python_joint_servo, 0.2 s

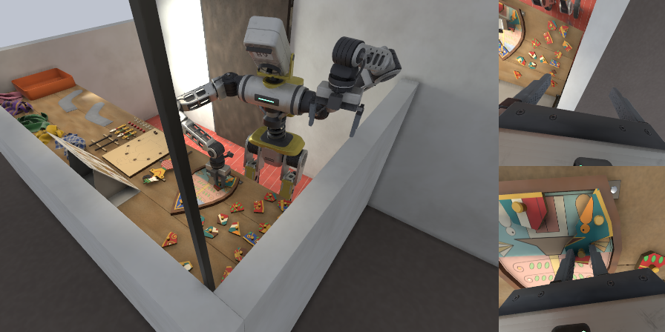R joints 75 40 -110 117 -115 69 -97, 329 -134 36, 0 0 -100, -2 100 0, 28. L joints -13 138 35 80 136 -109 19, 377 339 539, 0 0 -100, 0 100 0, 110. Torso joints 468. Base. Camera 1062 453 960, -65 -37 -66, -49 87 -1
right.servo_j([1.308, 0.694, -1.924, 2.037, -2.012, 1.210, -1.698])
right.gripper.move(0.028)
left.servo_j([-0.227, 2.415, 0.614, 1.388, 2.374, -1.894, 0.326])
left.gripper.move(0.110)
torso.move(0.468)
base.move(0.000, 0.000, 0.000)

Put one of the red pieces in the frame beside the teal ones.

right.servo_j([1.333, 0.701, -1.911, 2.061, -1.986, 1.232, -1.700])
